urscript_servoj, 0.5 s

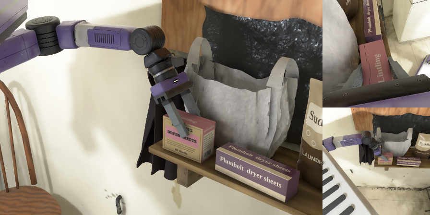R joints 32 97 86 93 79 59 9, 348 -644 76, -37 -43 -82, -72 69 -3, 61. Torso joints 567. Camera -670 -472 570, 92 -8 -39, -8 -100 2
servoj([0.5601, 1.6949, 1.4971, 1.6230, 1.3836, 1.0314, 0.1635])
rq_move(113)
set_torso([0.567])

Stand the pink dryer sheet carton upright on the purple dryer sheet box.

servoj([0.5622, 1.7109, 1.4797, 1.6161, 1.3642, 1.0499, 0.1639])
rq_move(124)
